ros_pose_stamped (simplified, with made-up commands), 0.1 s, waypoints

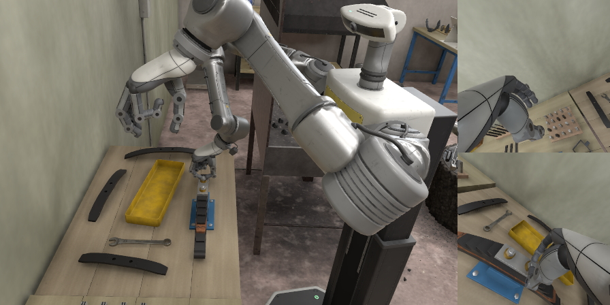R 459 -258 150, -1 0 -100, 98 -21 -1, 3, tips 17 37 122, 19 64 123, 7 48 68, -11 46 61. L 621 235 623, 0 0 -100, -100 0 0, 49, tips 13 -18 134, 25 -83 135, 6 -83 135, -11 -44 71. Base. Camera 623 850 939, -19 -83 -52, -98 19 5
right_pose: {position: {x: 0.4595, y: -0.2577, z: 0.1500}, orientation: {x: -0.777, y: -0.629, z: 0.006, w: 0.003}}
right_gripper: {position: 0.0029}
right_thumb: {thumb_x: 0.0175, thumb_y: 0.0368, thumb_z: 0.1216}
right_index: {index_x: 0.0193, index_y: 0.0637, index_z: 0.1233}
right_middle: {middle_x: 0.0070, middle_y: 0.0480, middle_z: 0.0678}
right_ring: {ring_x: -0.0115, ring_y: 0.0457, ring_z: 0.0609}
left_pose: {position: {x: 0.6209, y: 0.2347, z: 0.6232}, orientation: {x: 0.707, y: -0.707, z: -0.001, w: 0.001}}
left_gripper: {position: 0.0493}
left_thumb: {thumb_x: 0.0132, thumb_y: -0.0180, thumb_z: 0.1341}
left_index: {index_x: 0.0254, index_y: -0.0834, index_z: 0.1354}
left_middle: {middle_x: 0.0064, middle_y: -0.0834, middle_z: 0.1353}
left_ring: {ring_x: -0.0107, ring_y: -0.0436, ring_z: 0.0713}
base: {forward: 0.0000, left: 0.0000, turn_left: 0.000}

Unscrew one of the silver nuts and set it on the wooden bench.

right_pose: {position: {x: 0.4597, y: -0.2587, z: 0.1478}, orientation: {x: -0.505, y: -0.863, z: 0.002, w: 0.001}}
right_gripper: {position: 0.0008}
right_thumb: {thumb_x: 0.0184, thumb_y: 0.0478, thumb_z: 0.1179}
right_index: {index_x: 0.0213, index_y: 0.0520, index_z: 0.1180}
right_middle: {middle_x: 0.0070, middle_y: 0.0480, middle_z: 0.0677}
right_ring: {ring_x: -0.0113, ring_y: 0.0450, ring_z: 0.0613}
left_pose: {position: {x: 0.6203, y: 0.2325, z: 0.6237}, orientation: {x: 0.707, y: -0.707, z: -0.001, w: 0.000}}
left_gripper: {position: 0.0501}
left_thumb: {thumb_x: 0.0128, thumb_y: -0.0182, thumb_z: 0.1341}
left_index: {index_x: 0.0256, index_y: -0.0833, index_z: 0.1355}
left_middle: {middle_x: 0.0064, middle_y: -0.0836, middle_z: 0.1354}
left_ring: {ring_x: -0.0115, ring_y: -0.0436, ring_z: 0.0713}
base: {forward: 0.0001, left: 0.0001, turn_left: 0.001}
